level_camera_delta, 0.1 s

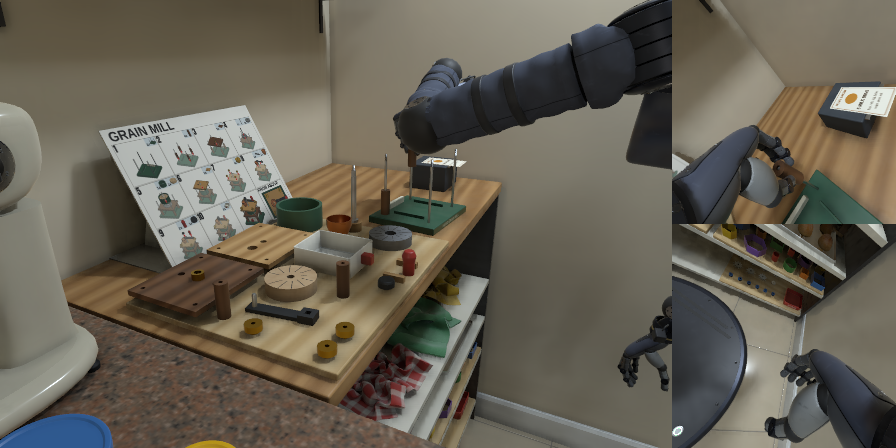R 780 821 1004, 24 93 -28, -61 37 70, 60, tips 15 9 125, 21 84 126, 4 85 125, -12 85 122, -28 87 109. L 195 255 1219, -2 100 7, 51 7 -86, 12, tips 15 -33 123, 24 -58 125, 6 -62 125, -10 -43 56, -22 -41 51. Camera 1308, 0 35 94, 100 1 0

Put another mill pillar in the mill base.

R500500500500500500499t500500500i500499500m500499500r500500500l500500500 L499526499508500486488t501486495i498506498m500509496r500500500l500500500
